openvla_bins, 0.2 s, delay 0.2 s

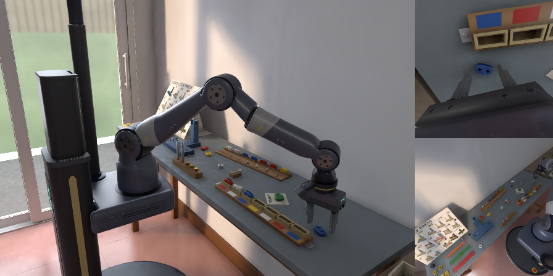R 337 255 935, 7 93 36, -68 -22 70, 61. Base. Camera 570, 2 -95 -32

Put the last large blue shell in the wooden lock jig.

127 125 126 124 78 95 141 128 128 128
